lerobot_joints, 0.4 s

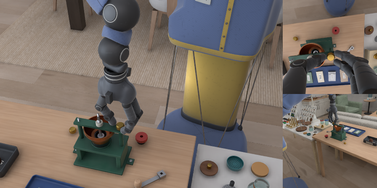R joints 123 28 -123 109 -66 22 79, 728 -124 185, -1 0 -100, 2 100 0, 23, tips 0 -23 176, 15 22 177, -15 23 178. Torso joints 582. Camera 1332 227 925, -68 -31 -67, -41 91 0
{"j1.pos": 123.0, "j2.pos": 28.0, "j3.pos": -122.7, "j4.pos": 109.4, "j5.pos": -65.8, "j6.pos": 22.1, "j7.pos": 78.6, "grip.pos": 15, "thumb_x.pos": 0.0, "thumb_y.pos": -22.8, "thumb_z.pos": 175.6, "index_x.pos": 15.2, "index_y.pos": 22.0, "index_z.pos": 177.4, "middle_x.pos": -15.2, "middle_y.pos": 22.6, "middle_z.pos": 178.2, "t1.pos": 582.3}

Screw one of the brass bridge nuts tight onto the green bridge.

{"j1.pos": 125.7, "j2.pos": 26.1, "j3.pos": -127.2, "j4.pos": 109.5, "j5.pos": -61.4, "j6.pos": 23.5, "j7.pos": 34.4, "grip.pos": 17, "thumb_x.pos": 0.0, "thumb_y.pos": -24.3, "thumb_z.pos": 176.5, "index_x.pos": 15.2, "index_y.pos": 23.8, "index_z.pos": 178.1, "middle_x.pos": -15.2, "middle_y.pos": 23.7, "middle_z.pos": 178.2, "t1.pos": 583.5}
